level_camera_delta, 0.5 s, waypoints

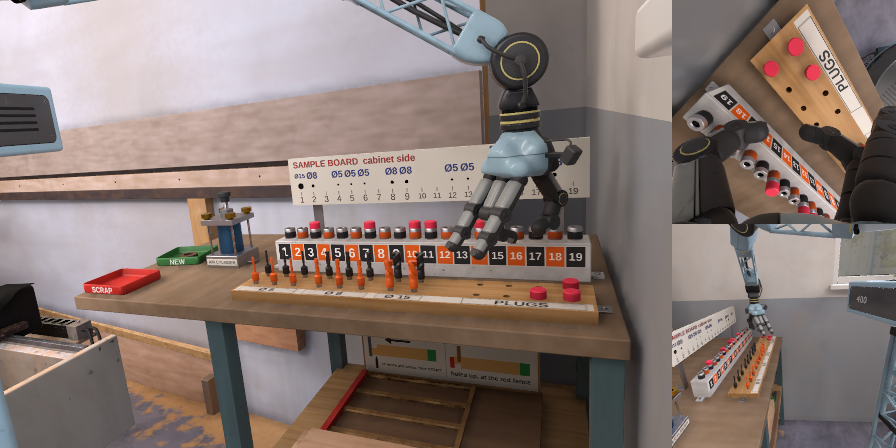R 292 215 777, 2 100 1, -91 3 -41, 37, tips 0 -31 158, 30 122 160, 0 29 160, -30 122 160. Base. Camera 311, -2 20 98, 99 10 0

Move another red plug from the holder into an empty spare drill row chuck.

R530539410500505499499t500500500i500504496m500501499r500505497 B500500500
